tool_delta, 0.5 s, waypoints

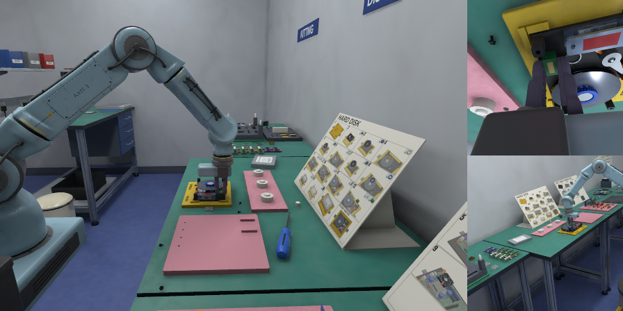R -35 363 825, 0 100 0, -100 0 -3, 13. Base. Camera 1219, 0 29 96, 100 0 0

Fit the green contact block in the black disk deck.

R500499501500500500515
